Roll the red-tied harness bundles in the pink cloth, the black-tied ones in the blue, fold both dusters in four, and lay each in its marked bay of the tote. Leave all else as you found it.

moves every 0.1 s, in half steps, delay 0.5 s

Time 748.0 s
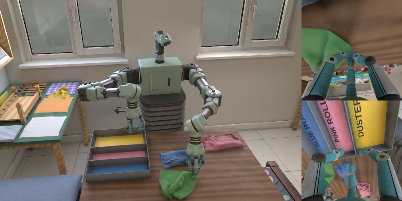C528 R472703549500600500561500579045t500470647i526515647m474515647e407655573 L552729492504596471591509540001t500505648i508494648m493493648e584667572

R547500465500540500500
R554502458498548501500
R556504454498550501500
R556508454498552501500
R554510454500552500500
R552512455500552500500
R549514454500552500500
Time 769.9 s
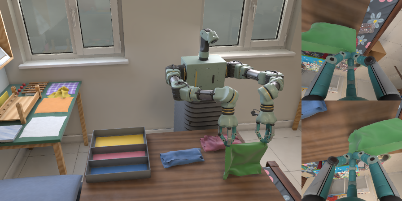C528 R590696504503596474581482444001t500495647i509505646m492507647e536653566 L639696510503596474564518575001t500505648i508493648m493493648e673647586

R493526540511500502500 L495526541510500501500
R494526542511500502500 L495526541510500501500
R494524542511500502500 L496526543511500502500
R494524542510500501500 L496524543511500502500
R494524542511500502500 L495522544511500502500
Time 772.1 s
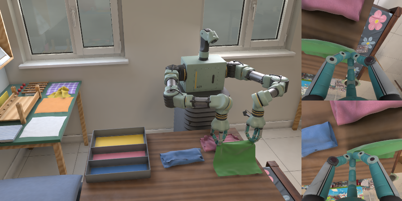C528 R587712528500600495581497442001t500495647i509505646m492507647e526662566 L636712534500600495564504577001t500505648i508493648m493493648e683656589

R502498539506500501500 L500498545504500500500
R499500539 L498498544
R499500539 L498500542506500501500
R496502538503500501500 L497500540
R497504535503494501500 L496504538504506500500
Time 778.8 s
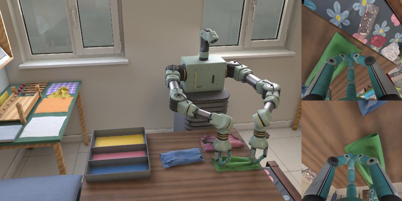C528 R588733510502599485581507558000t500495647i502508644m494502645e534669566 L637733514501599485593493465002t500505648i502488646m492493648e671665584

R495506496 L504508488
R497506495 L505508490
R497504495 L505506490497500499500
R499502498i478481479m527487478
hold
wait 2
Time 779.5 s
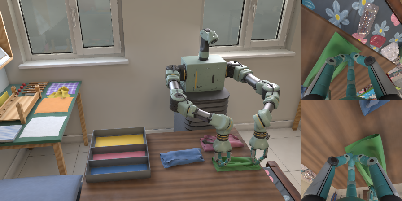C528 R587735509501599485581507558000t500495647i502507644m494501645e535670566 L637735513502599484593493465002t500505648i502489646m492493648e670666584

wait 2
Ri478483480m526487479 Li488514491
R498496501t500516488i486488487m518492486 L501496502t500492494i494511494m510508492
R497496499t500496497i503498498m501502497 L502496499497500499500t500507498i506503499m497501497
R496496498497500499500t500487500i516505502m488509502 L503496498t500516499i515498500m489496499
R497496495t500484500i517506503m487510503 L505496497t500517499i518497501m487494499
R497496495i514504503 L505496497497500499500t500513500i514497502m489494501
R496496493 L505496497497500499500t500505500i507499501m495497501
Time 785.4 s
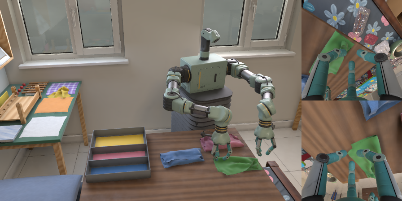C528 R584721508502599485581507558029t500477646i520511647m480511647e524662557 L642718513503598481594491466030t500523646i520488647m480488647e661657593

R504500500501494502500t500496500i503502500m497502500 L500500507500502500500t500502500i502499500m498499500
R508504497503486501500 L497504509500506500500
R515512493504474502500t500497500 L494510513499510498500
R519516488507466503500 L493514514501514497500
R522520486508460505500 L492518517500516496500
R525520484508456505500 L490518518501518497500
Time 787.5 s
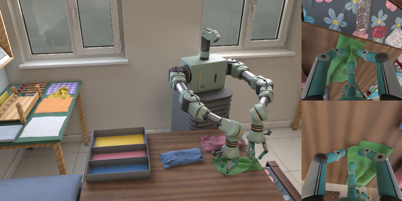C528 R594732500500600500523500597036t500473647i523513647m477513647e550665556 L635729519502598480579486440034t500525646i522487647m478487647e665662594

hold
R500496504 L502498503
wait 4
R502500506 L502500503
R502504506 L502502503
R502508506 L501508502
R502512506 L501512502
R500514507500498500500 L501516502
R500516507 L501516502
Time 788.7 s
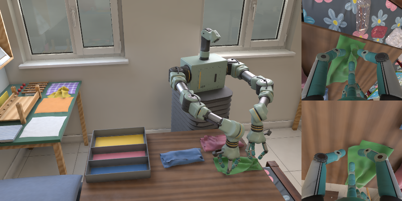C528 R595732500500600500523500597036t500473647i523513647m477513647e551665556 L635729519503598480579486440034t500525646i522487647m478487647e665662594

R500516507 L501516502
R502516506 L500516500
R502516506 L500516500
R502516506500498500500 L501516502
R500514507 L501514502
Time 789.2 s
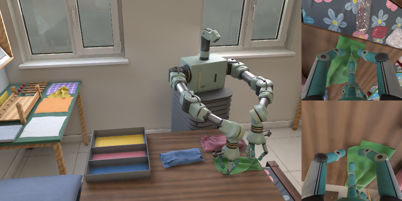C528 R595735501500600500522500597036t500473647i523513647m477513647e551667556 L636731519503598480579486440034t500525646i522487647m478487647e665664594

L499510503
R500504504 L499506503
hold
R500502504
Ri501501500
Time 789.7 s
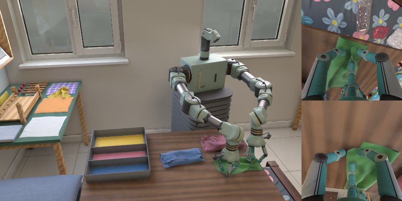C528 R595738501500600500521500598036t500473647i523513647m477513647e551669556 L636735518503598480579486440034t500525646i522487647m478487647e664666594

Ri501501501
Rm499500500
Rt500505500i497499501m504498500 Lt500495500i496503500m505503500
hold
Rt500505500i496499500m504498500 Lt500495500i496503500m505503500
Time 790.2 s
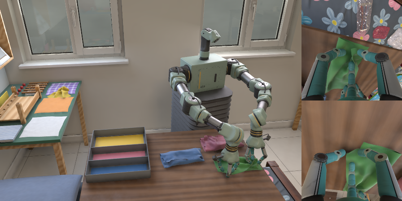C528 R595739501500600500521500598036t500473646i523512646m478513646e552670556 L636736518503598480579486440034t500525646i522487647m478487647e663667593

Rt500505500i496498500m504498500 Lt500495500i495502500m505503500
Rt500505500i496498500m504498500 Lt500495500i495502500m505503500
Rt500505500m504498500 Lt500495500i495502500m505503500
Rt500505500i497498501m504497500 Lt500495500i495503500m505503500
Rt500505500i497498501m504497500 Lt500495500i496503500m505503499
Rt500505500i497498501m504497500 Lt500495500i495503500m506503499
Rt500505500i496498500m504497500 Lt500495500i495503500m506504499
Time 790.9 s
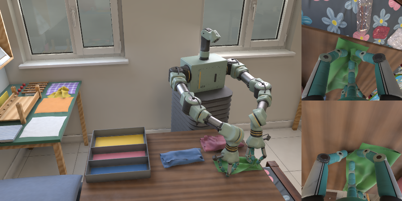C528 R595739501500600500521500598024t500481647i518510646m483510646e552670556 L636736518503598480579486440019t500517647i516491647m485491647e663667593

Rt500505500i496498500m505497500 Lt500495500i495503500
Rt500505500i496498500m505497499 Lt500495500i495503500m506504499
Rt500505500i496498500m505497499 Lt500494500i494503499m506504499
Rt500505500i495498500m506497499 Lt500493499i493504498m507505498
Rt500506499m502499499 Lt500497498i496503498m506504498
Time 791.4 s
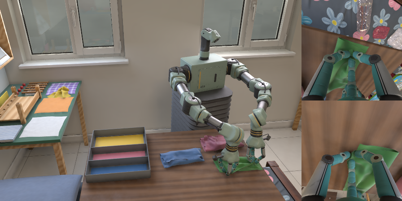C528 R595739501500600500521499598014t500488647i515508647m486508647e552670556 L636736518503598480579486440007t500511647i510494647m490493648e663667593

Rt500504499i498499500m503498499 Lt500491496i489507494m510507494
Rt500512493i487492492m515491491 Lt500486493i483511490m516510490
Rt500520487i476486483m526485482 Lt500483491i479513486m520513486
Rt500526482i469482475m532481474
hold
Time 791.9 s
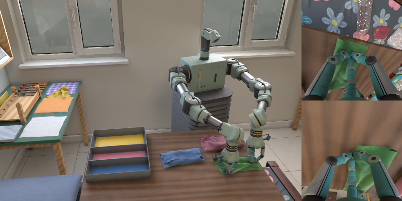C528 R595739501500600500521500598006t500493648i511506648m489507648e552670556 L636736518503598480579486440002t500508648i508495649m492495649e663667593

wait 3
R496498505 L502494503
R495492508 L502490503
R493484512 L502484503
R492476517 L500478504
R490470518 L502474506
R489466519 L500472507
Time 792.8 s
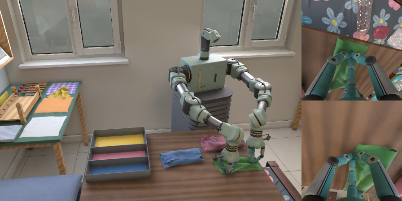C528 R595739501501600500521500598002t500495647i509506646m491506647e552670556 L636736518503598480579486440001t500507648i507494649m493495649e663667593

R491466520 L502472506
R490466518 L502472506
R492468517 L502472506
R492468517 L502474506
R494472516 L502478506
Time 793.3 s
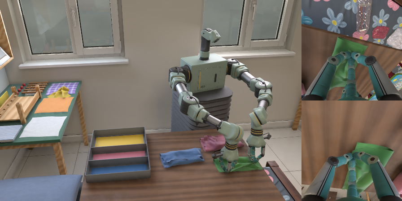C528 R594736503500600500521500598001t500495647i509506646m491506647e547667556 L636733518503598480579486440000t500507648i507494649m493495649e664665594

R494476513 L503482505
L502486503
hold
hold
hold
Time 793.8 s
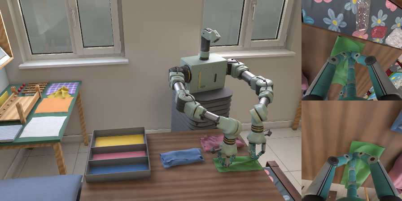C528 R593730506500600500521500598001t500495647i509506646m492507647e542663555 L636729518503598480579486440000t500507648i507494649m493495649e665662594

hold
R500496504
hold
hold
hold
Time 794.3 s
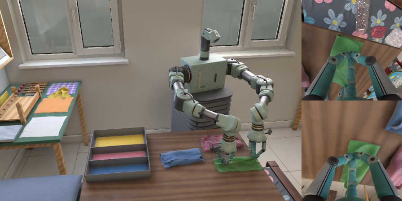C528 R592728507500600500521500598001t500495647i509506646m492507647e540662555 L636727518503598480579486440000t500507648i507494649m493495649e665661594

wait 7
R498492508 L502492506
R495486515498504501500 L502486511503498501500
R492478524498506501500 L501478516506498501500
R490470533498508501500 L500470519
R489468538500510500500 L501468523506498501500
R488466541500510500500 L502466525507496500500
R489468543500512500500 L501468528508496502500
R488470544501512502500 L501470528508496502500
R489472545501512502500 L499474529508496502500
R489476545501510502500 L499476532508496502500
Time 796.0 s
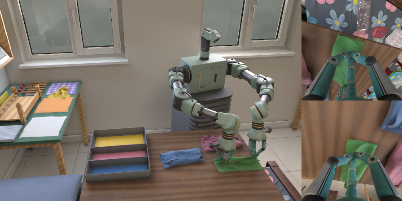C528 R591725511500600499524501597001t500495647i509506646m492507647e536660555 L636724521502598483579488440000t500507648i507494649m493494649e666658594

R490478547500510500500i472482476 L499478532507496500500m518514487
R490482547500510500500 L498480534508496502500
R491482549502510499500 L498482537508498502500
R492484550502508499500 L497484540508496502500
R493484552500508500500 L496484543508496502500
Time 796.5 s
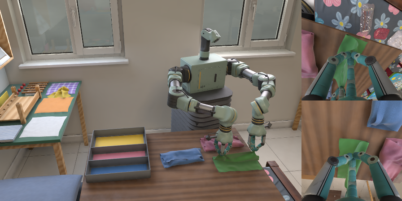C528 R589720518500600500531500595001t500495647i508506646m492507647e529657556 L635719525502599488581492442000t500507648i507494649m495493648e668654595

R493486552500508500500 L496486545507496500500
R493486552501508502500 L497488547507496500500
R493488552501508502500 L497490547507496500500
R493490552501508502500 L496490545508496502500
R495494551500508500500 L496492545508496502500
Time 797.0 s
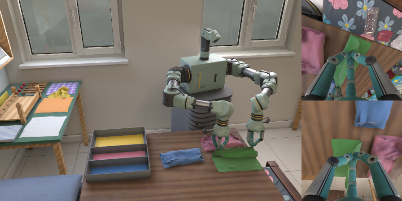C528 R587717526500600500537500593000t500496646i509506646m493506646e522656557 L635716531501600493582495443000t500507648i507494649m495494648e671651596

R495500548 L498500544
R494506546 L496506543
R494510539 L498512537
R496512531 L499512529
R499508520 L500508519
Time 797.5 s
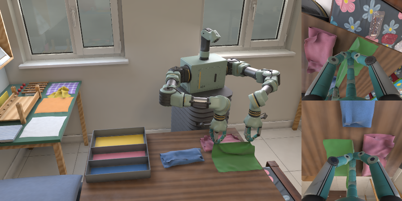C528 R586715536500600500542500591000t500496646i509506646m493506646e518655558 L634714540501600498584498445000t500507648i507494649m495494648e676649598

hold
R500500507
hold
hold
hold
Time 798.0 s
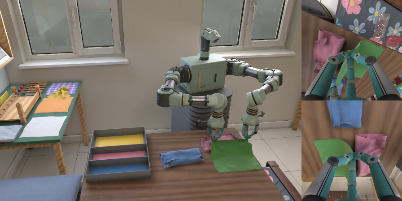C528 R585717543500600500543500590000t500496646i509506646m493506646e516657558 L633716547500600500584500446000t500507648i507494649m495494648e680650600

R500506500 L501506502
R501514497 L501514497
R501524494 L502524492
R502528489 L503528486
R502520485 L504522481
R503510479500498500500 L504512476497502499500
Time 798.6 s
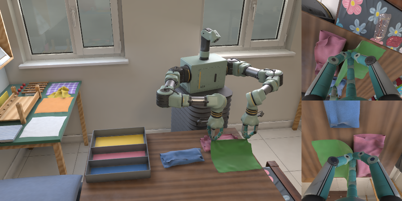C528 R584718544500600500543500590000t500496646i509506646m493506646e515658558 L633717547500600500584500446000t500507648i507494649m495494648e680650600

R503500472500496500500 L505500471496504500500
R504494466 L504494466494504499500
R504492462500496500500 L506492461494504499500
R505490459498496501500 L505490456494504499500
R504492457498494501500 L507492455494504499500
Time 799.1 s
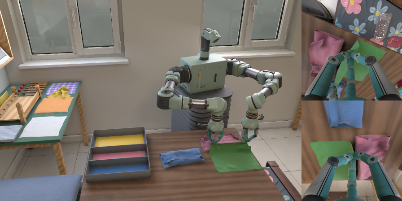C528 R585722542500600500543500590000t500496646i509506646m493506646e516660558 L633721544500600500584500446000t500507648i507494649m495493648e678654599

R504492457 L507492455494506499500
R505496459500494500500 L506496458493506500500
R506498461 L506500461490508499500
R504504462500496500500 L506506461489508498500
R504508462498496501500 L504510462488508496500
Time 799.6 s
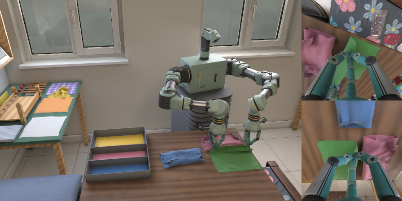C528 R586721533500600500540500592000t500496646i509506646m493506646e519659557 L634720535501600496582498443000t500507648i507494649m495493648e673654597

R503514465498496501500 L505514463488508496500
R503518465498494501500 L503518465486508497500
R504520466 L504520466487508499500
R504520466500494500500 L504522466487508499500
R504522469 L504524469487508499500
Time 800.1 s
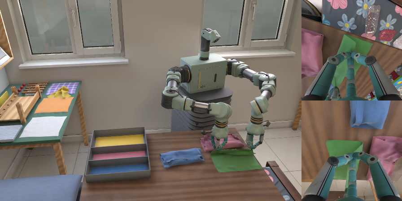C528 R586722526500600500538500593000t500496646i509506646m493506646e523659557 L635721527501600491579494440000t500507648i507494649m495494648e668655595

R503522472500494500500 L503524472488508496500
R503524475 L503526472488506496500
R504526476497494499500 L503526475488506496500
R504528476 L504530476489506498500
R502528477498494501500 L502530477489506498500
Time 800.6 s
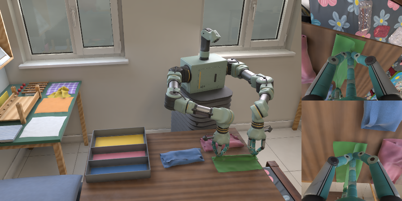C528 R587727518500600501534499594000t500496646i509506646m493506646e528661556 L635726519502598483576487436000t500507648i507494649m495494648e664659594

R503524482 L503528482490504499500
R502518489500496500500 L501520487492504498500
R501512494 L503512493
hold
hold
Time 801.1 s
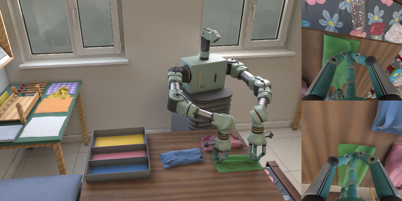C528 R588732513500600500531500595000t500496646i509506646m493506646e532664556 L636731514503597476573481434000t500507648i507494649m495494648e661664593

hold
hold
hold
R501498502t500523484i472483477m527482477 L500498504m517513487
R501500502t500514489i480488484m519487484 L502500503t500491494i488508491m510509491
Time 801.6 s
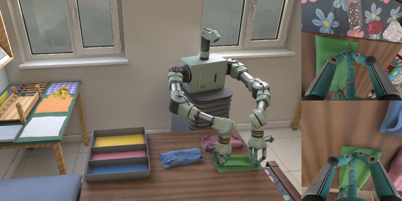C528 R588735511500600500530500595000t500496646i509506646m493506646e533666555 L636734511504596473571478433000t500507648i507495649m495494648e660667593

R500502500t500496497i497497495m502497495 L503502501t500505497i502500496m496501496
R499504498t500483500i510505500m489504500 L504504500t500515499i512494498m486495499
R499504498t500482501i511506501m486507501 L503502498t500516499i514493499m484494500
R499502498t500484502i512507502m485508503 L503502498498500501500m486494501
R499500498t500494501i506504502m493504502 L503498498t500504500m494497501
R498498497t500499500i502501500 L506498498497500499500i502499500m498499500
R498496497 L507496500497500499500
R495496496t500501500 L507496500497500499500
R496494498 L507494500
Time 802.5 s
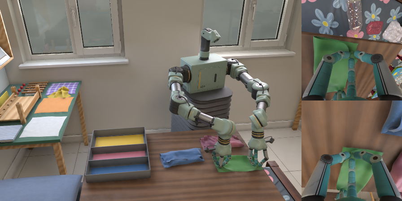C528 R588736510500600500530500595023t500480646i517510646m484509646e534667555 L636735511504596473571478433024t500521647i516490646m483490646e659668592

R496494498 L506494501497500499500
L504494502
hold
hold
hold
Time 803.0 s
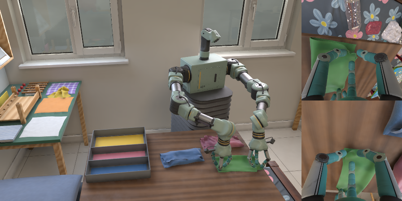C528 R587736509500600500530500595031t500477647i520512646m480512647e534667555 L637735509504596472571477434031t500523647i520488646m480488646e659668593

hold
R501488502 L502488503
R501480502 L504480502
R498468501 L506468501
R498464501 L507460503
R496462500 L504454507501500502500
R497466502 L503454512
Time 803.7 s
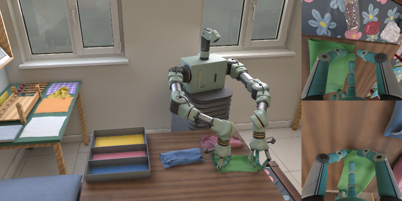C528 R587735508500600500530500595030t500477647i520512646m480512647e534667555 L638735509504596471571477434031t500523647i520488646m480488646e659668593

R497468502 L501454521504500502500
R499472503 L499456529506500501500
R499478503 L496460538
R499482503 L495462544506500501500
R499486503 L495470544504500500500
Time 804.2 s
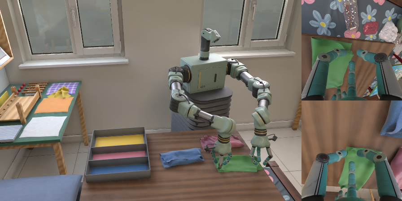C528 R586730508500600500530500595030t500477647i520512646m480512647e534663555 L639728509504596471571477434031t500523647i520488646m480488646e660663593

L496476538
L498484527503500501500
L499492517
hold
hold
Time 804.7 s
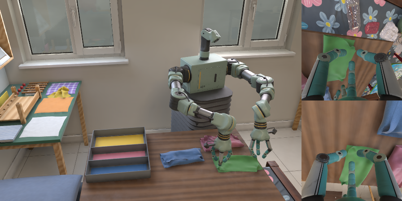C528 R586726508500600500530500595030t500477647i520512646m480512647e533661555 L638721516503597474571480433031t500523647i520488646m480488646e666657594

hold
R502496503 L502496503
R508496505500498500500 L509496506500498500500 B500500498
R519496504500496500500 L520496509500496500500 B500499494
R535496506500494500500 L533496514500494500500 B500498488
R548498505500492500500 L545498519500492500500 B500497484
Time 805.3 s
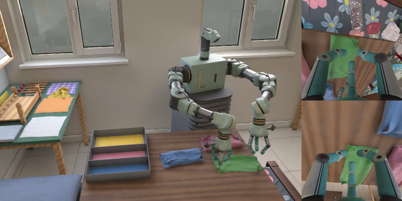C528 R586726508500600500530500595030t500477647i520512646m480512647e533660555 L637720518503597475571481433031t500523647i520488646m480488646e669655595

R558498505500492500500 L555498522500492500500 B500497481
R568498506500490500500 L564498526500490500500 B500496479
R572496509498490501500 L568498525500490500500 B500496478
R571496507498490501500 L567498526500490500500 B500496478
R566496507498490501500 L563498524500490500500 B500497480
R558496505499490498500 L555498522500490500500 B500497484
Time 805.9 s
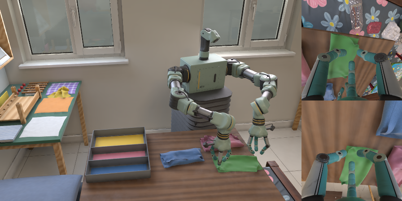C528 R585726508500600500530500595030t500477647i520512646m480512647e534660557 L636720518503597475571481433031t500523647i520488646m480488646e670655593

R546498506 L544496517 B500498488
R531498504 L529496512 B500499492
R515498505500498500500 L514496507500498500500
hold
hold
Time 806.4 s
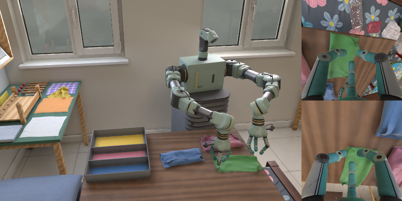C528 R585726508500600500530500595030t500477647i520512646m480512647e537661560 L636720518503597475571481433031t500523647i520488646m480488646e674654591

R499496503
hold
hold
hold
R491494501500504500500t500496500i503502501m497502500 L483498511503498501500t500504500i503498500m497498500
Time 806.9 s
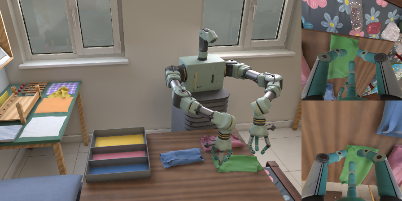C528 R586726508500600500530500596030t500477647i520512646m480512647e539661561 L638720518503597475572481433031t500523647i520488646m480488646e676654591

R483492496500508500500 L465498520506496501500
R469490489500516500500 L437500531508494502500
R460488485500522500500 L415500538511492502500
R455488481500526500500 L398504541514490503500
R456488483500526500500 L391506541517490504500
R457490485500526500500 L391508537517490504500
R459492488498526501500 L392512531517490504500
R462494489498524501500 L390518525517492504500
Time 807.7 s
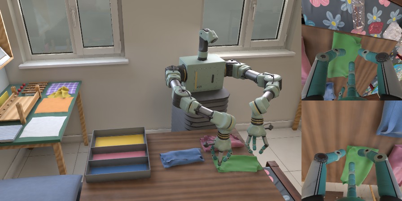C528 R583725506500600500536500593037t500473647i523513647m477514647e537660561 L630720522503598479574484434038t500527647i523487646m477487646e672653590

R466494491498520501500 L390524521515496502500
R469496492500516500500 L392534517515498502500
R471496495500514500500 L397538514513500501500
R475498497500512500500 L411538509511500502500
R483498499 L429532508508500502500
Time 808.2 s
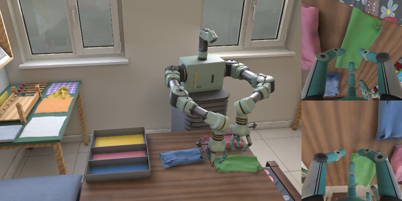C528 R575723503500600500550500587038t500473647i523513647m477514647e534660560 L611722528502599488578491438038t500527647i523487646m477487646e657655585

R491498501500506500500 L456518505
R498496504
hold
hold
hold
